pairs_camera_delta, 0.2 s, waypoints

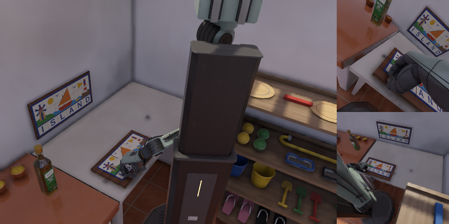R -197 321 1403, -7 81 58, -92 -29 28, 17, tips 19 37 149, 31 73 149, 8 74 150, -14 51 67. Base. Camera 1145, 8 -80 -59

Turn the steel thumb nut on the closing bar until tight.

position x=-1 y=+0 z=+0 rotation rx=+0.3 ry=+4.1 rz=+2.9 grip=+1 thumb thumb_x=+0 thumb_y=+0 thumb_z=+0 index index_x=+0 index_y=+1 index_z=+0 middle middle_x=+0 middle_y=+1 middle_z=+0 ring ring_x=+0 ring_y=-1 ring_z=+1 | base forward=+0 left=+0 turn_left=+0.0
